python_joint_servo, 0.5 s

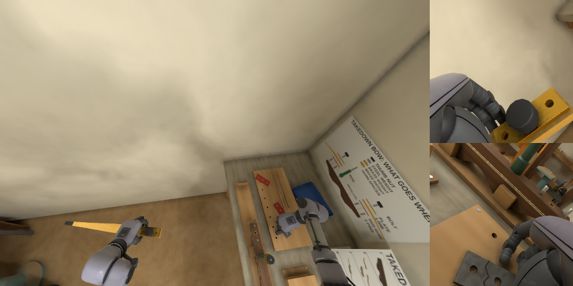R joints 1 22 69 55 -91 -123, 287 -362 20, 0 0 -100, -34 94 0, 28, tips 15 16 108, 23 74 109, 5 43 67, -12 41 60, -27 39 54. L joints -42 20 126 9 -47 9, 262 323 173, 0 0 -100, -100 8 0, 33, tips 14 -24 124, 23 -71 125, 5 -71 125, -12 -43 56, -28 -40 51. Torso joints 719. Base. Head 0 58. Camera 229 0 968, 53 0 -85, 0 -100 0
right.servo_j([0.018, 0.380, 1.199, 0.959, -1.581, -2.151])
right.gripper.move(0.028)
right.move_thumb(0.015, 0.016, 0.108)
right.move_index(0.023, 0.074, 0.109)
right.move_middle(0.005, 0.043, 0.067)
right.move_ring(-0.012, 0.041, 0.060)
right.move_little(-0.027, 0.039, 0.054)
left.servo_j([-0.726, 0.344, 2.202, 0.161, -0.812, 0.161])
left.gripper.move(0.033)
left.move_thumb(0.014, -0.024, 0.124)
left.move_index(0.023, -0.071, 0.125)
left.move_middle(0.005, -0.071, 0.125)
left.move_ring(-0.012, -0.043, 0.056)
left.move_little(-0.028, -0.040, 0.051)
torso.move(0.719)
base.move(0.000, 0.000, 0.000)
head.move(0.000, 1.011)

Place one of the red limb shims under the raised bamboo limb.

right.servo_j([-0.009, 0.416, 1.342, 1.001, -1.647, -2.054])
right.gripper.move(0.029)
right.move_thumb(0.016, 0.017, 0.108)
right.move_index(0.023, 0.076, 0.109)
right.move_middle(0.005, 0.043, 0.073)
right.move_ring(-0.011, 0.040, 0.066)
right.move_little(-0.027, 0.037, 0.059)
left.servo_j([-0.724, 0.347, 2.204, 0.161, -0.814, 0.163])
left.gripper.move(0.018)
left.move_thumb(0.017, -0.045, 0.118)
left.move_index(0.022, -0.061, 0.123)
left.move_middle(0.005, -0.060, 0.122)
left.move_little(-0.027, -0.040, 0.051)
